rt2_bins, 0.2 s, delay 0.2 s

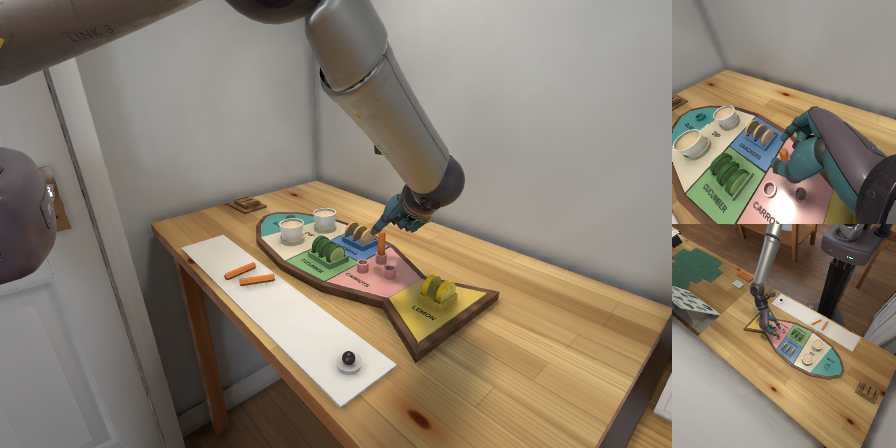R 663 -22 106, -17 62 -77, 96 28 1, 18, tips 15 24 124, 15 70 125, 7 43 72, -10 40 62, -22 39 57. Base. Camera 165 -492 413, 57 71 -40, 77 -64 -2

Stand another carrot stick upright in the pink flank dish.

0 101 143 129 88 110 154 206 128 128 128 128 128 128 128 128 129 128 128 129 128 128 128 128 128 128
